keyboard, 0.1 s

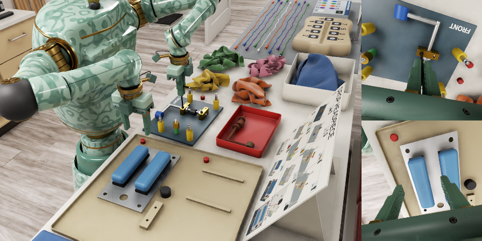R -166 596 826, 1 100 0, 90 0 -44, 64. L -34 627 1083, 0 100 1, 45 -1 89, 4. Base. Camera 737, -3 57 82, 100 6 0

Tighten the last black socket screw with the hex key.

L> e5 x4
